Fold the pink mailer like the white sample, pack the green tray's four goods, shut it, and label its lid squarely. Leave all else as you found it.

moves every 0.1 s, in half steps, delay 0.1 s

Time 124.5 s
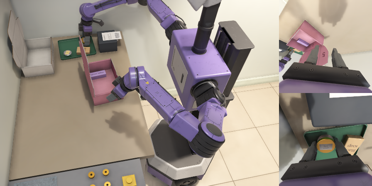C550 R424756571483598494533500406055e514685589 L476716430452583527449499414044e558674352

hold
hold
R500458500
R500414497
R508376481
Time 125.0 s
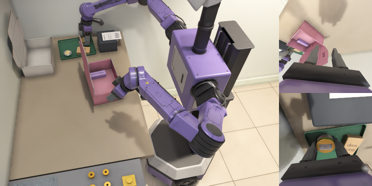C550 R424749571483598494533499406055e514683589 L476717431452583527449499414044e558674352

R519378457e520462497
R537410415
R551448381
R560476356
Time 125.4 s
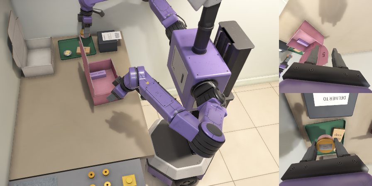C550 R429734560483598494533500406055e518676588 L476717430452583527449499414044e558674352

R565486347e504460479
R564490342500500500500e494458469
R560492340e485454456
R550496338e473450437
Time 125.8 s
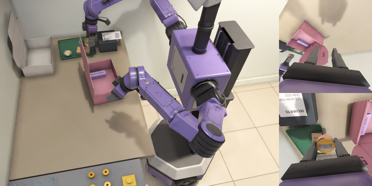C550 R440732530483598495533501405055e518669584 L476716430452583527449499414044e558674352

R544498336e465448420
R537500333e460450407
R533500332e457456397
R530504331e458464388
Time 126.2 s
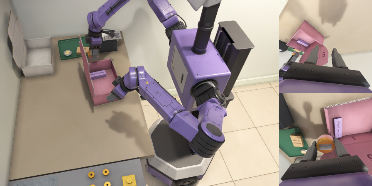C550 R446732503483598495533501405055e511660569 L476717430452583527449499414044e558674352

R528512338e459474387
R522548376e460494407
R514588420e461514434
R507622464e459532461
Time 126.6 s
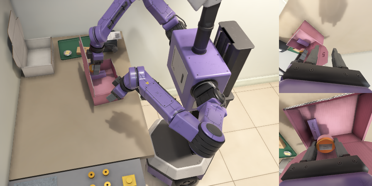C550 R450740483483598495533501405055e505658552 L476717430452583527449499414044e558674352

R503628488e461538473
R500600497e469532484
R502562499e480522490
R502528499
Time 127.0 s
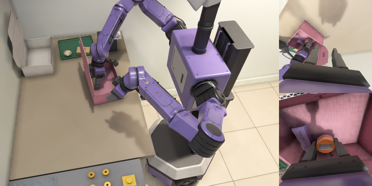C550 R450756482483598494533500406055e499663548 L476717430452583527449499414044e558674352

hold
hold
hold
R500502500500500500509
R500498500
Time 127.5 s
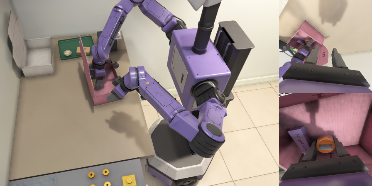C550 R450757482483598494533500406055e499664548 L476717430452583527449499414044e558674352

R500486500
R500464500
R500428500
R499398506e530470519
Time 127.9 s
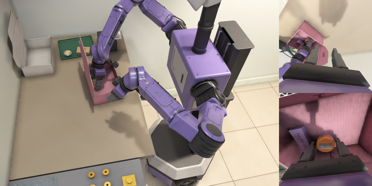C550 R450753482483598494533500406064e501662549 L476717430452583527449499414044e558674352

R498392532502500499500e537474540
R495406568e540484563
R490442613502500496500e540500586
R487472645503500495500e541516603
